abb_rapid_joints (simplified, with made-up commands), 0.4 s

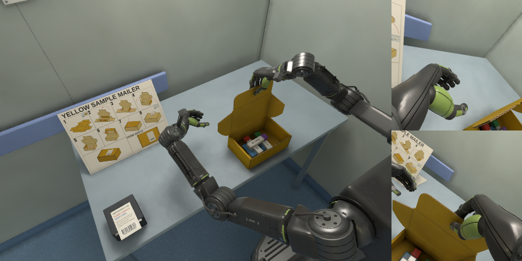R joints 79 13 -47 91 42 -93 47, 578 -1 1064, 14 18 -97, 97 18 18, 0, tips 17 42 123, 22 54 125, 8 52 125, -12 49 122, -27 50 109. L joints 56 26 -9 56 81 -78 16, 646 209 957, -13 -88 -46, -99 11 6, 47, tips 15 -16 124, 21 -78 125, 4 -78 125, -12 -78 122, -28 -81 109. Torso joints 339. Base. Camera 38 557 1687, 59 -30 -75, -50 -86 -5
T_ROB_R: MoveAbsJ [78.5,12.8,-46.5,90.9,42.1,-93.3,47.1], v10, fine, tool0;
T_ROB_R: g_MoveTo 0.0;
T_ROB_R: Set_thumb [17.0,42.2,123.4];
T_ROB_R: Set_index [21.8,54.5,125.4];
T_ROB_R: Set_middle [7.7,52.2,124.9];
T_ROB_R: Set_ring [-12.1,49.1,121.7];
T_ROB_R: Set_little [-27.4,50.0,109.3];
T_ROB_L: MoveAbsJ [56.0,25.6,-9.1,56.0,81.3,-77.6,15.9], v10, fine, tool0;
T_ROB_L: g_MoveTo 46.7;
T_ROB_L: Set_thumb [15.2,-16.0,124.3];
T_ROB_L: Set_index [21.3,-77.5,125.1];
T_ROB_L: Set_middle [4.0,-78.0,125.5];
T_ROB_L: Set_ring [-12.5,-77.9,121.9];
T_ROB_L: Set_little [-27.6,-80.5,109.0];
Set_torso [339.4];
Set_base [0.0,0.0,0.0];

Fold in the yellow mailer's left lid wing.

T_ROB_R: MoveAbsJ [78.2,12.8,-46.8,90.9,42.1,-93.2,47.1], v10, fine, tool0;
T_ROB_R: Set_thumb [19.8,80.3,100.4];
T_ROB_R: Set_index [19.0,30.1,112.5];
T_ROB_R: Set_middle [5.0,39.4,117.8];
T_ROB_R: Set_ring [-10.9,42.1,118.2];
T_ROB_R: Set_little [-27.5,50.7,109.2];
T_ROB_L: MoveAbsJ [54.7,24.6,-9.7,59.0,80.3,-76.4,18.3], v30, fine, tool0;
T_ROB_L: g_MoveTo 46.9;
T_ROB_L: Set_thumb [15.4,-15.3,124.4];
T_ROB_L: Set_index [21.3,-77.3,125.1];
T_ROB_L: Set_middle [4.0,-78.2,125.5];
T_ROB_L: Set_ring [-12.5,-78.1,121.9];
T_ROB_L: Set_little [-27.3,-80.2,108.8];
